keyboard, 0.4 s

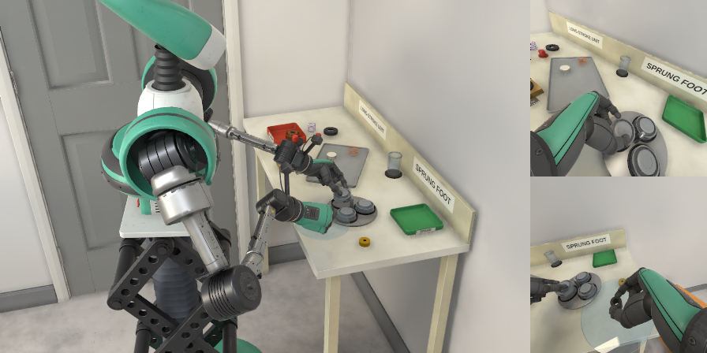R 128 925 1323, 17 72 67, 97 -1 -24, 8, tips 15 31 124, 15 63 125, 7 45 63, -10 43 56, -22 42 51. L 206 959 1527, 60 71 -38, -44 -11 -89, 20, tips 15 -22 124, 15 -71 125, 6 -43 72, -10 -41 64, -21 -39 58. Base. Camera 1020, -2 51 86, 100 3 0

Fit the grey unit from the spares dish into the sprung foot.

R> x8 L> d1 f10 w4 k4 j2 x4
